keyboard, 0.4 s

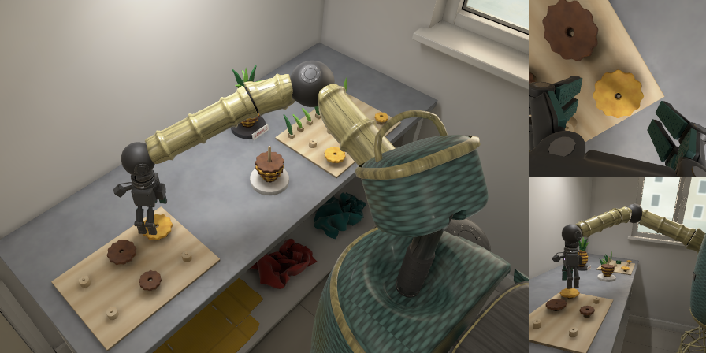R -330 1131 901, 0 100 -2, 11 2 99, 105. Base. Camera 1997, 0 73 68, 100 1 0

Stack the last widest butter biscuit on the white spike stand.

> d1 w1
